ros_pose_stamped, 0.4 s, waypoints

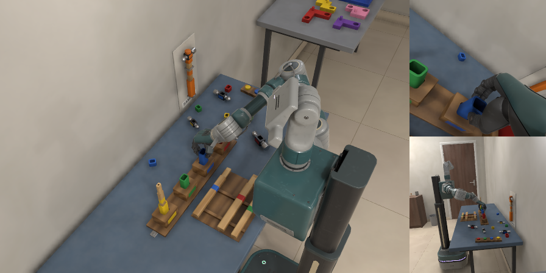R 458 -140 110, 3 0 -100, 100 1 3, 23, tips 16 28 124, 24 66 125, 6 66 125, -10 43 56, -22 42 51. Base. Camera -130 646 1304, 39 -54 -74, -83 -55 -4
pose: {position: {x: 0.4580, y: -0.1403, z: 0.1095}, orientation: {x: 0.703, y: 0.711, z: 0.009, w: 0.012}}
gripper: {position: 0.0227}
thumb: {thumb_x: 0.0161, thumb_y: 0.0284, thumb_z: 0.1239}
index: {index_x: 0.0240, index_y: 0.0662, index_z: 0.1252}
middle: {middle_x: 0.0061, middle_y: 0.0660, middle_z: 0.1250}
ring: {ring_x: -0.0104, ring_y: 0.0425, ring_z: 0.0561}
little: {little_x: -0.0219, little_y: 0.0416, little_z: 0.0506}
base: {forward: 0.0000, left: 0.0000, turn_left: 0.000}

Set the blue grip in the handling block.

pose: {position: {x: 0.4580, y: -0.1399, z: 0.0997}, orientation: {x: 0.702, y: 0.712, z: 0.009, w: 0.011}}
gripper: {position: 0.0082}
thumb: {thumb_x: 0.0174, thumb_y: 0.0475, thumb_z: 0.1179}
index: {index_x: 0.0226, index_y: 0.0557, index_z: 0.1223}
middle: {middle_x: 0.0059, middle_y: 0.0564, middle_z: 0.1215}
ring: {ring_x: -0.0106, ring_y: 0.0427, ring_z: 0.0560}
little: {little_x: -0.0212, little_y: 0.0408, little_z: 0.0510}
base: {forward: 0.0000, left: -0.0001, turn_left: 0.000}
